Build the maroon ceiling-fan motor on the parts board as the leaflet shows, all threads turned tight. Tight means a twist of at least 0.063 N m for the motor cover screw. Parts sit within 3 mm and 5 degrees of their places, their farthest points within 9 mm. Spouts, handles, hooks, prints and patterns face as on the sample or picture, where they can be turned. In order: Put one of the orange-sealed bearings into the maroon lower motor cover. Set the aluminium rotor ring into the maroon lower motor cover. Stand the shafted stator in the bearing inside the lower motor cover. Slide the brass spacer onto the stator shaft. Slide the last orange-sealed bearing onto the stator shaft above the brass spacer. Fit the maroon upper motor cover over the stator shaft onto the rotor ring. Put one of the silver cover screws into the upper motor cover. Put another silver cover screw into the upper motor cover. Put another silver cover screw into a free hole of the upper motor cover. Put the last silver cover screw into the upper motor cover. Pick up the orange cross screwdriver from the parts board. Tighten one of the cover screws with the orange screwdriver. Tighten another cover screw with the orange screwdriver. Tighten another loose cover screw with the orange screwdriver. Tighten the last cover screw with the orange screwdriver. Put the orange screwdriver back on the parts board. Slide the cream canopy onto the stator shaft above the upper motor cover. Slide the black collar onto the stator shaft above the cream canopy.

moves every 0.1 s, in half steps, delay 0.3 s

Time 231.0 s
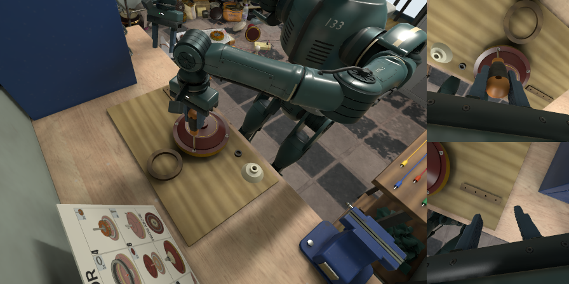C555 R463622435488594468406500534054e500583520 L495618348501600501425500566030e567569327

L500502498500608500500
L500502498500608500500
L500502498500606500500
L500502498500608500500
L498502498500608500500
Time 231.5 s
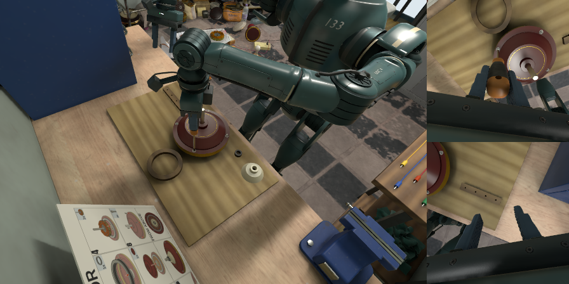C555 R463622435488594468406500534054e500583520 L495618348501600499518500598030e566570328

L498502498500606500500
L498502498500606500500
L500502498500608500500
L500502500500608500500
L498502500500606500500
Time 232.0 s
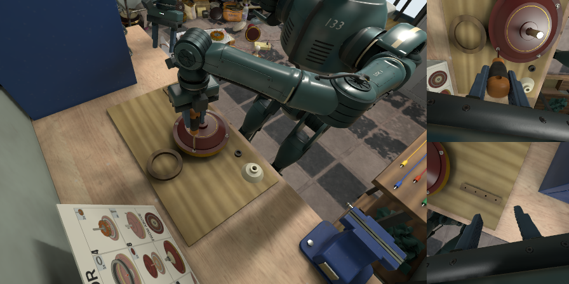C555 R463622435488594468406500534054e500583520 L495618348500600499593500536030e566571327

L498502500500606500500
L500502500500606500500
L500502500500602502500
L500502500500578500500
L498502500500550500500
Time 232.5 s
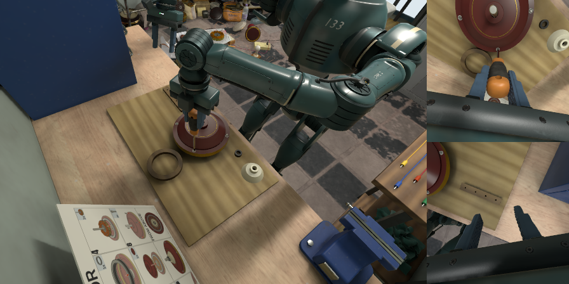C555 R463622435488594468406500534054e500583520 L495618348499600499579500439030e567573326

L498502500500538500500
L500502500500536500500
L500502500500534500500
L500500500500532500500
L500500500500518500500
